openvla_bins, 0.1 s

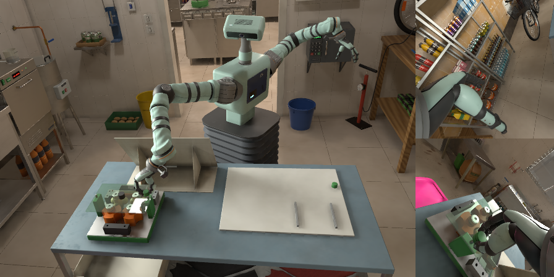R -242 208 1317, 8 84 53, -100 10 0, 17, tips 12 23 104, 20 53 106, 5 52 105. L 757 -432 1846, 9 85 52, -77 -27 57, 81, tips 13 10 103, 18 -89 104, 3 -89 105. Base. Camera 1003, -9 -85 -53

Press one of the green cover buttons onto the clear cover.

128 128 128 128 128 128 7 128 128 128 128 128 128 128 128 128 128 128 128 128 128 128 255 128 128 128 128 128 128 128 128 128 128 128 128
